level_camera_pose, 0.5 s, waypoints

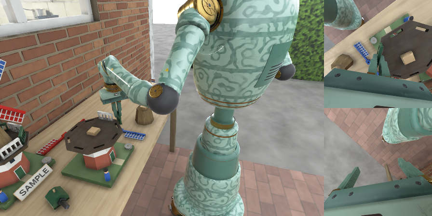R 474 515 1117, 0 100 -1, -75 0 -66, 110. L -196 431 673, 0 100 2, -87 1 -48, 7. Base. Camera 1402, 0 51 86, 100 1 0
R619629529500600499425500434110 L451608418500600502413501452007 B500500500

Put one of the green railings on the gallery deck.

L450608418500600502413501452000
